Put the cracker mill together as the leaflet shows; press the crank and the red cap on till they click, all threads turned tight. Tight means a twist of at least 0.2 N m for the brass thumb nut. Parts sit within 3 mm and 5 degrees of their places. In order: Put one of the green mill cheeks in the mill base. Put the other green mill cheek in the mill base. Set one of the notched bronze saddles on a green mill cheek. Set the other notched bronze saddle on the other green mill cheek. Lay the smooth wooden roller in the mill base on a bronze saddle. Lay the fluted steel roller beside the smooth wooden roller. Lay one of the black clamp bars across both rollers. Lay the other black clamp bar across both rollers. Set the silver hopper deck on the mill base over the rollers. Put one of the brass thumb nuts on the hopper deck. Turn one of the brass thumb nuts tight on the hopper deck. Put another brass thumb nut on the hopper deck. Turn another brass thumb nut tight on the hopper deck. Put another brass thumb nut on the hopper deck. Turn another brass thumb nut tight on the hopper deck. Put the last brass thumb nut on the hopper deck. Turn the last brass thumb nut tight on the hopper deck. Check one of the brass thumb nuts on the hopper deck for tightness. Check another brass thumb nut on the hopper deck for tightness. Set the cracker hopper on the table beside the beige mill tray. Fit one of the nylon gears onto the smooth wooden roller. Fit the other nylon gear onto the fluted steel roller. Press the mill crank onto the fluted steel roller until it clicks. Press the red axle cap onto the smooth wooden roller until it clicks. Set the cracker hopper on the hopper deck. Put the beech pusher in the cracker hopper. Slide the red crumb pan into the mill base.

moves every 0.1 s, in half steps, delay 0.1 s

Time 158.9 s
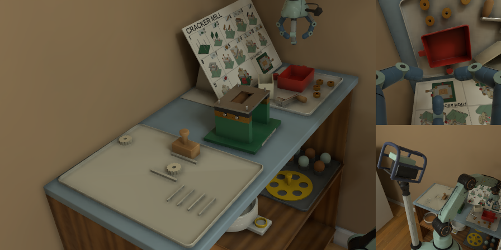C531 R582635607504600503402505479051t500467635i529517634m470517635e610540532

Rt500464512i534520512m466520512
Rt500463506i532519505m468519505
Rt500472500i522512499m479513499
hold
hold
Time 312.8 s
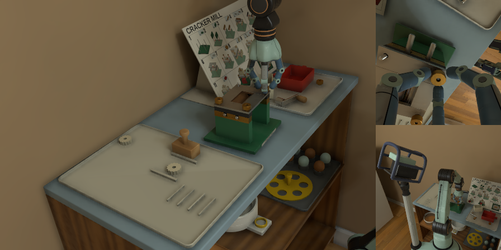C531 R545640532500600499576500436027t500478647i520511647m482510646e604527497

hold
Rt500502500i498499500
Rt500506500i495497500m504498501
hold
Rt500501499i494497499m504498500
Rt500500499i499499499m503498499
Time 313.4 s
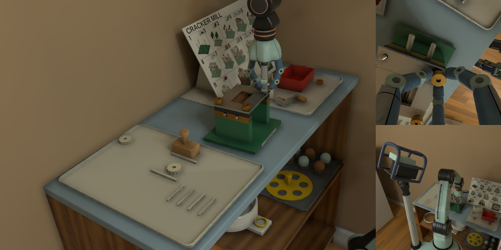C531 R545641532500600499576500435021t500481647i516510648m484509647e604527497

Rt500512495i487492493m512493493
Rt500521490i477486485m522487485
Rt500523488i474485482m525486483
Rt500518491i478487486m520488487
R500498500500528500500i479488487
R500498500500572500500
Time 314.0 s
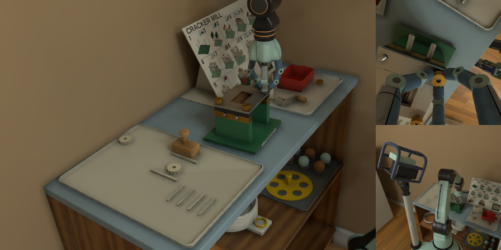C531 R545641532500600499576500435018t500483646i515508646m486509646e604527497

R500500500500596500500i478489487
R500500500500604500500t500518491i477488486m521486486
R500498500500598500500t500520489i474487483m524485483
R500498500500588498500t500523488i472485481m526483481
R500500500500578498500t500524487i471484480m527483480
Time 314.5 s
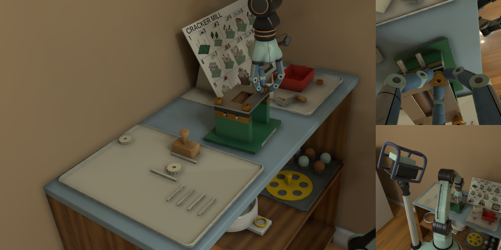C531 R545641532499600499495499400017t500483646i515508646m486509646e604527497

R500498500500568500500
R500498498502566500500t500520489i474487483m524484483
R500500498500564500500t500516492i478490487m520486487
R500498500500562500500
R500498500500564498500t500519490i475488485m522485485
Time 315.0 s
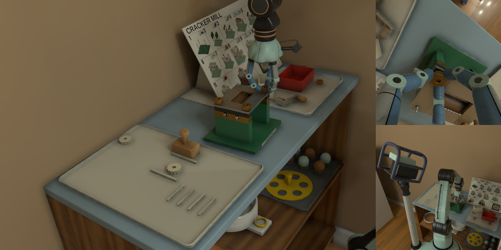C531 R545641532499600500435499424017t500484646i515508646m486509646e604527497

R500500500500562500500t500517491i478490487m520486487
R500500500500564500500
R500498500500564500500m519485487
R500500500500562500500
R500500500500564500500t500518491i476489486m520484486
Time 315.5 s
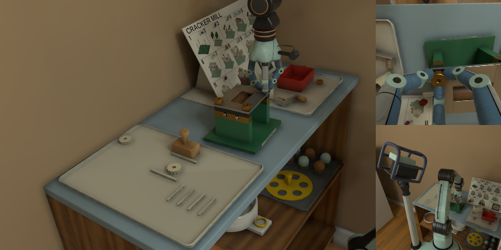C531 R545641532500600500405500468018t500484646i516508647m486509646e604527497

R500498500500564498500t500520489i473488483m522482483
R500500500500564498500t500523487i471487481m524480481
R500500498500564500500i470486479m524478480
R500498498500552500500t500524486
R500498498500534500500i470487480m522477481
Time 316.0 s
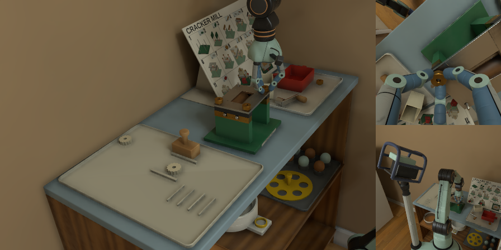C531 R545641532500600499406500533017t500484646i515508646m488511646e604527497

R500498498502524500500
R500498498502522500500
R500498498500522500500i469488479m521475480
R500500500500492500500
hold
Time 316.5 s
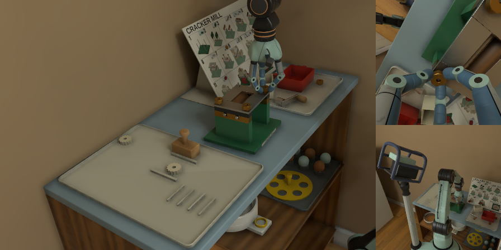C531 R545641532500600500414500551017t500484646i515508646m489511646e604527497

hold
hold
hold
R500500500500514500500i471486480m521475480
R500500500500526500500
R500500500500520500500
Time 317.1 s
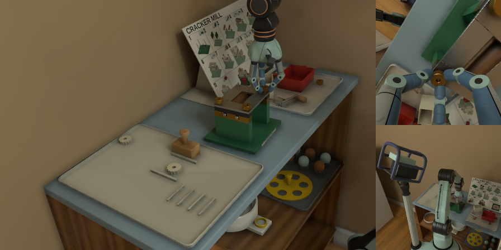C531 R545641532501600500414500551017t500483647i514509646m488510646e604527497

hold
hold
R500500498500508500500t501524486i472486481m520474480
R500500498500514500500
hold
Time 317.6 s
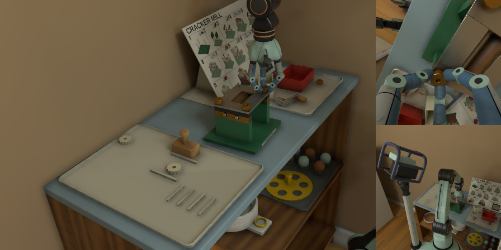C531 R545641532501600500419501558017t500483647i514509646m488510646e604527497

hold
Rt501519490i478490487m519480485
Rt500507497i492496496m506493496
Rt500499500i501500500m499500500
Rt500497500i502502500m497501500
Rt500495500i503503500m496501500
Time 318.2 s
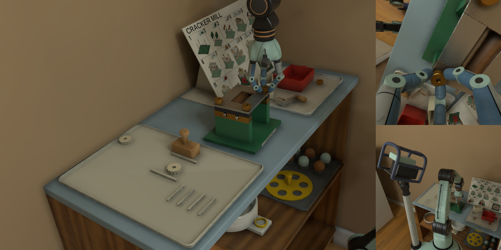C531 R545641532501600500420501560020t500481647i516509647m487512646e604527497

Ri503502500
Ri502501500m497500500
hold
Rm498500500
Ri501500500
Rm498499500
hold
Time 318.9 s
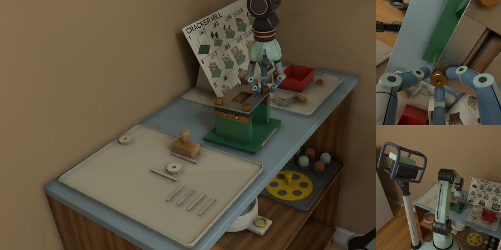C531 R545641532501600500420501560029t500477647i519511646m482512646e604527497

hold
R500492500t500501500
R502484502
R511476510
R519472519502502502500
R534468536503502505500
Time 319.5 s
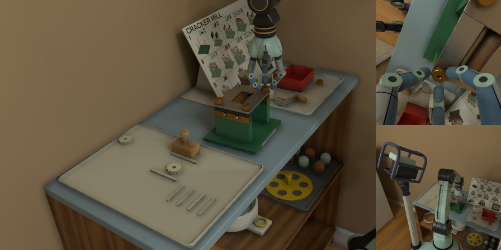C531 R546637533500600500420500561029t500478647i519511646m481512646e607525496

R550468551503500505500
R566472568503500505500
R578480580505500505500
R583488585505500505500
R583494583505502505500
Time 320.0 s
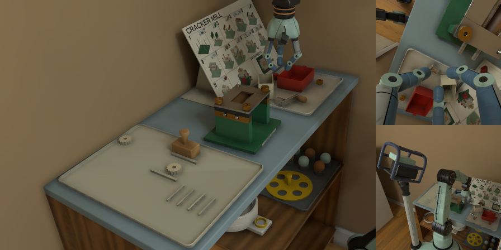C531 R561630548495600503421494561029t500478647i519511646m481512646e616522495

R585500585505502505500
R583504585507500505500
R579516582507500505500
R576530578505502505500
R571548573505502505500
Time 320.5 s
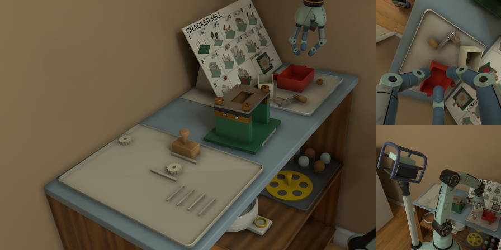C531 R586632574488599508422486561029t500478647i519511646m481512646e621523504

R566564566505500505500
R559578559506500503500
R550584551506502503500
R538578541504502503500
R525564531
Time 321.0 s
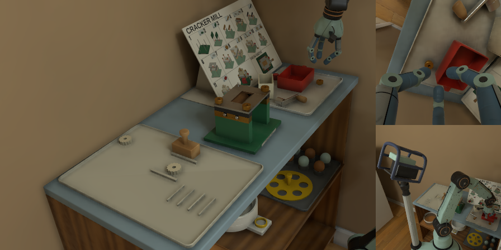C531 R601649589484598511423481561029t500478647i519511646m481512646e621529519

R515546519502500500500
R507526509
R502512502502500500500
hold
hold
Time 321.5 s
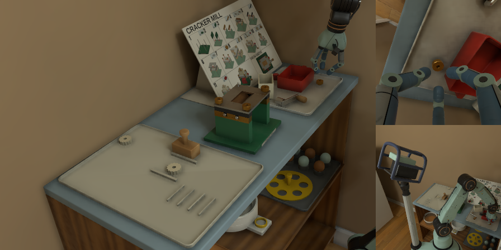C531 R605659594483598513424479561029t500478647i519511646m481512646e621534529

R500506502498500500500t500501500
R499512504494498499500i499499500m501499500
R497522508488496496500
R495528507487496496500
R495532507488496496500t500499500
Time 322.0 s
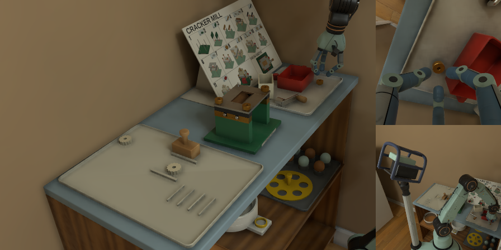C531 R604663595485599507422484561027t500479647i519511646m481511646e620538534

R495530505492496499500
R496526501
R498520500500500500500
R498514500
R498510500
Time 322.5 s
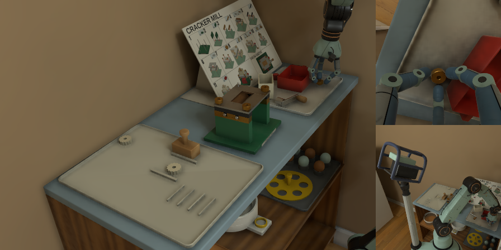C531 R603670596486599502421488560027t500478647i519511646m482511646e618543539

hold
hold
Rt500505500i496498500m504498500
hold
Rt500505500i496498500m504498500
Rt500501499i499499499m501499499
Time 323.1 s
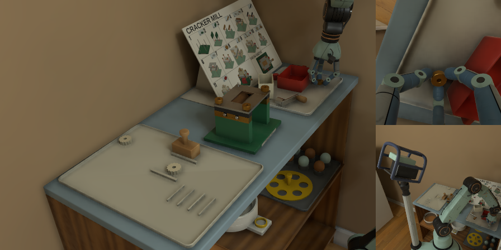C531 R603670595486599502421488560021t500482647i517510647m484510647e618543539

Rt500505497i493495496m507496496
Rt500510495i486492493m513492493
Rt500513494i483491491m516491491
Ri484491491m515491492
Rm515492492
hold
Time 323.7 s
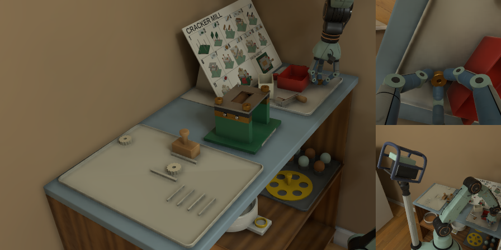C531 R603671595486599502421488560018t500483646i515509646m485508646e618543539

hold
R500496500
R500492500
R500480500
R500470500
R500462500
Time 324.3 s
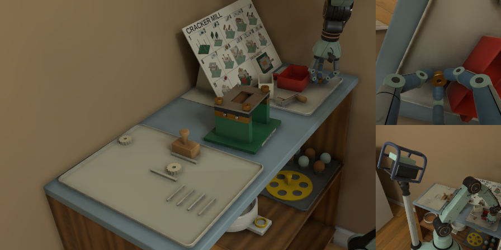C531 R603667595486599502421488560018t500483646i515509646m485508646e619541537

R500462502
R500470500
R500478500
R500490500
hold
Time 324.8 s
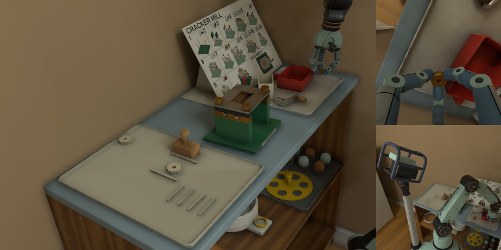C531 R603659595486599502421488560018t500483646i515509646m485508646e620537533

hold
R493496495500492498500
R482492487502480498500
R465488478505464497500
R452484470505450495500
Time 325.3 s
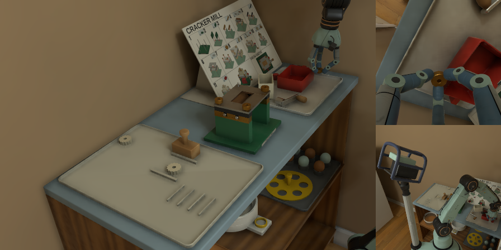C531 R600658594487599502415488550018t500483646i515509646m485508646e618536531

R440478461505438495500
R431474454507430495500
R427474451505424493500
R431474454503426492500
R429474454503426494500
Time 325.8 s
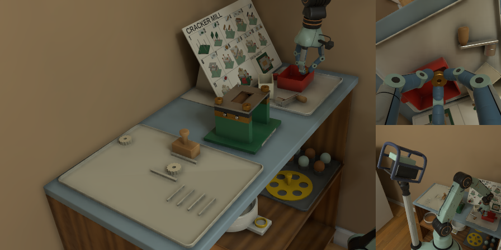C531 R583652582493600501401493489018t500483646i515509646m485508646e611533520

R429474452503424494500
R429474454501424494500
R429476454501426494500
R427476453499424496500
R429474454497426495500
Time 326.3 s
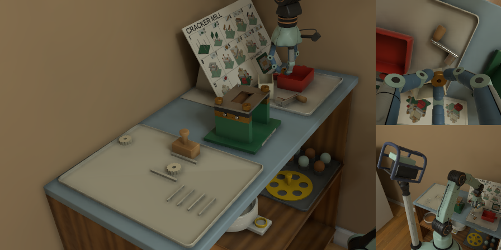C531 R563645569499600500434500425018t500483646i515509646m485508646e605532512

R429474454497424495500
R427474451497422495500
R429476452497424495500
R429476452495424495500
R429476454495426495500i486490492m516493492
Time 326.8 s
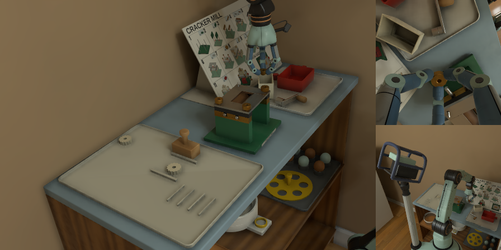C531 R545638557504600499494499400018t500483646i515509646m485508646e599533508

R432478456495430495500
R442484462492440497500
R452488470492452497500i484492491m515492492
R471496481496468499500
R484500487498482500500t500510496i486495493m511492494
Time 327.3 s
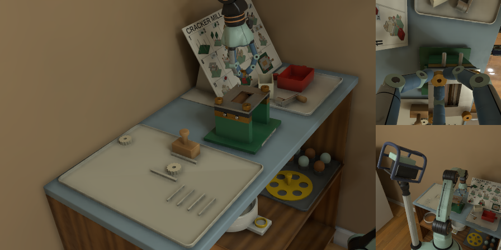C531 R528633545510599498555493417018t500483646i516507646m486510646e590538506

Rt500509496i488495494m510493495
Rt500508497i489496495m509494496
Ri489495495m510494495
hold
hold
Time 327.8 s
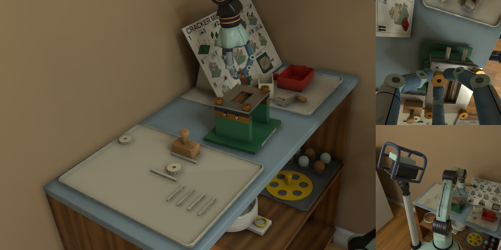C531 R526633544510599498559492420019t500483646i515509646m485509646e589538506

R500504500500500502500t500509496i488494494m512494494
R498510500
R500512500500500502500
R500512500499500504500t500510495m513493493
R500510500i487493493
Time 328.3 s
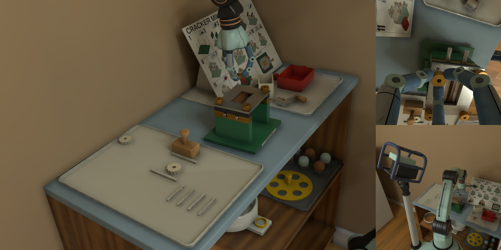C531 R526635544509600498559493420019t500483646i515509646m485509646e589538506

R500510500500500502500
R500510500t500510495i486493493
R500510500m514492492
R500510500t500511495
R500510500i485492492
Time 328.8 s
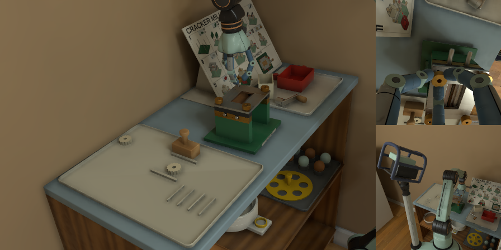C531 R526638544507600498559494420018t500483646i515509646m485509646e588539506

R500508500m515492492
R500506500
R500506500
hold
R500500500
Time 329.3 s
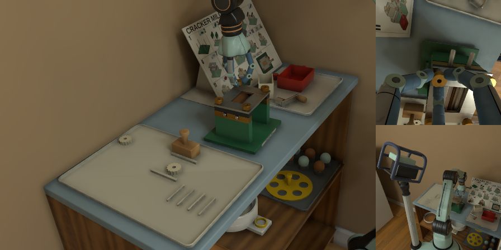C531 R526640544507600498559494420018t500483646i515509646m485509646e588539506

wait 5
Ri486493493m514492492
Rt500505498i494497497m506496497
Rt500499500i501500500m499500500
Rt500497500i502501500m498501500
Rt500496500i504502500m496502500
Rm497502500
R500500502t500497500
Ri501501500
Rt500498500i501501500m499501500
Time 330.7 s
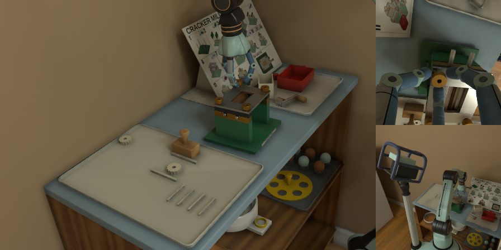C531 R526640544507600498559494420029t500478646i520511646m481511646e588539506

R502500498501500506500
R503502496504498515500
R503500496502480514500
R502500498499456506500
R500500500500460502500m499500500
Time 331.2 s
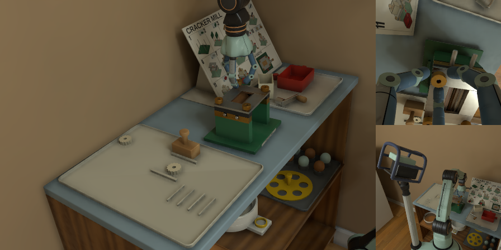C531 R526640544499600499568500427031t500476646i520512646m480512646e591536505

R498500500500484500500
hold
hold
Rt500502500i499499500m501499500
Rt500504500i497498500m504498500
R502500498t500504500
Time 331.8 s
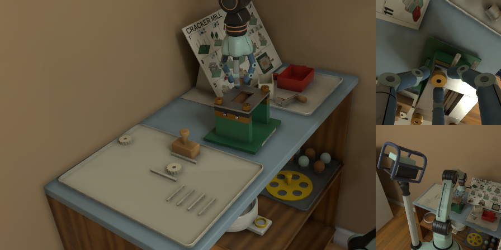C531 R526640544499600499577500436031t500477646i520512646m479512646e591536505

Rt500504500i496498500m504498500
Rt500504500i496498500m504498500
Rt500499500m504498500
Rt500499500i496498500m499500500
Rt500505498i495497498m505497498
Rt500511496i489494494m511493494
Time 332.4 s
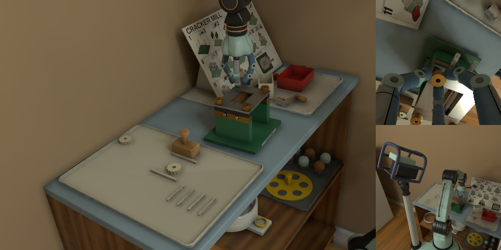C531 R527640544499600499577500436020t500481646i515509647m484509646e592536505

Rt500511495i488493493m513493493
hold
R500500500500530500500
R500500500500574500500m511493494
R500500500500600500500
R500500500500606498500t500511496i487493493m512492494
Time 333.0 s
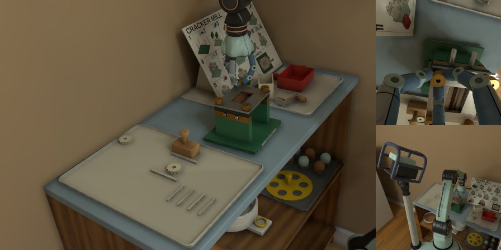C531 R526640544499600499539500408019t500482646i515508646m485509646e592536505

R500500500500604498500t500512495i486492492m514491492
R500500500500604500500t500514494i484491491m516490491
R500500500500606500500i484491490
R502500500498606500500
R502500500498602498500
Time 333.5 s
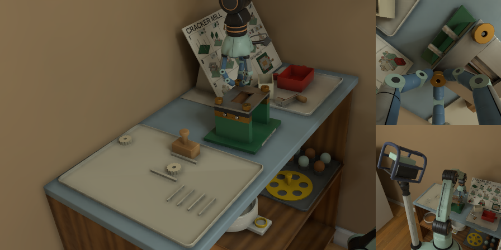C531 R526640544499600499445499417018t500483646i514509646m485509646e592536505

R500498500500606498500
R500498498500606498500
R502500498500606500500
R502500500500602500500
R500498498500604500500
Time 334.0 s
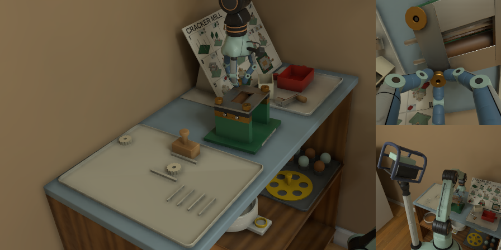C531 R526640544499600499400499503018t500483646i514509646m485509646e591536505

R500498498500604500500
R500500498498604500500
R500500498498604500500
R500498498500606500500i485489491m517490490
R500498498500606498500
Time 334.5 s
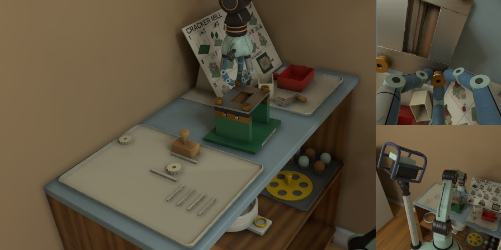C531 R526640544499600499449500586018t500483646i514509646m485509646e592536505

R500500498500604500500
R500500498500606500500
R500498498500606500500
R500500500500602500500
R500500500500604500500
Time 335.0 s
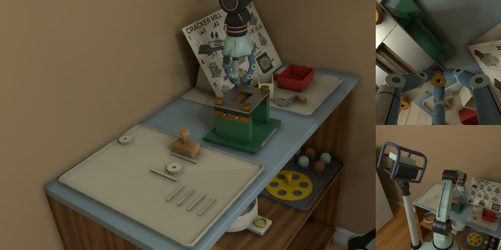C531 R527640544499600499535501594018t500483646i515509646m486510646e592536505

R500498500500604500500i483491490
R498500500498606500500
R498500500498604498500
R500498500500602498500
R500498500502606498500
